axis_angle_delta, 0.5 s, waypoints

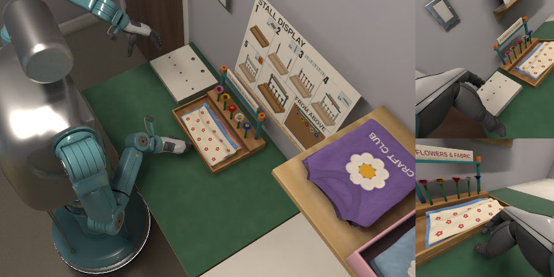R 422 -106 24, 52 37 -77, 57 -82 0, 16, tips 15 26 124, 15 69 125, 7 44 74. L 448 208 229, -3 -13 -99, -98 21 0, 96, tips 15 12 123, 22 -104 125, 4 -107 125. Base. Camera 61 -820 1399, 28 42 -86, 85 -53 2

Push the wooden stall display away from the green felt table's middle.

right position: 0.7 0.1 0.1; rotation: 0.88 -0.47 -0.01 0.1; gripper: 1.6; thumb: 0.0 0.0 0.0; index: 0.0 0.0 0.0; middle: 0.0 0.0 0.0
left thumb: 0.0 0.0 0.0; index: 0.0 -0.1 0.0; middle: 0.0 0.0 0.0
base: 0.0 0.0 0.0
